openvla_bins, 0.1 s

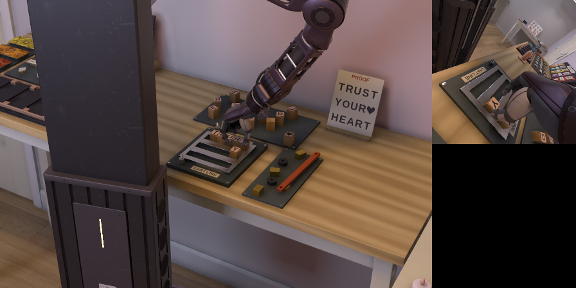R 50 -8 1834, 0 85 53, -94 -19 29, 21, tips 13 17 105, 13 63 105, 5 37 62, -8 34 55, -18 32 50. Base. Camera 1858, -1 -85 -53

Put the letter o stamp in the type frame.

131 123 137 128 154 143 66 128 128 128 128 128 128 128 128 128 128 128 128 128 128 128 128 128 128
